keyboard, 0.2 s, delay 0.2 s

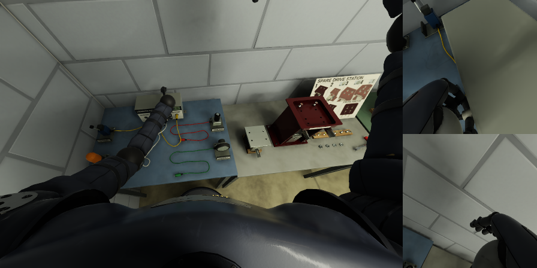R 125 121 483, 0 100 0, 0 0 100, 96, tips 15 -12 123, 21 106 124, 4 106 125, -13 107 122, -28 104 102. L -214 707 478, 25 94 24, 94 -30 19, 3, tips 16 -34 105, 18 -59 108, 7 -45 63, -10 -43 56, -22 -42 51. Base. Head 0 62. Camera 744, 0 88 47, 100 0 0

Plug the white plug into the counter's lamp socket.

L> r1 w5 q1 x3 thumb 1 -4 -5 index 1 4 -5
